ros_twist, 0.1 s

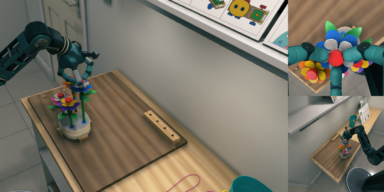R 428 -84 1067, 23 -5 -97, -95 -25 -21, 25, tips 0 -21 136, 18 10 137, -18 11 136. Base. Camera 119 -850 1634, 49 62 -61, 82 -58 7

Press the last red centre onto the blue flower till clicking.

twist: {linear: {x: 0.000, y: 0.000, z: 0.000}, angular: {x: 0.00, y: 0.00, z: 0.00}}
gripper: {position: 0.029}
thumb: {thumb_x: 0.000, thumb_y: 0.000, thumb_z: 0.000}
index: {index_x: 0.000, index_y: 0.000, index_z: 0.000}
middle: {middle_x: 0.000, middle_y: 0.000, middle_z: 0.000}
cmd_vel: {linear: {x: 0.000, y: 0.000}, angular: {z: 0.00}}
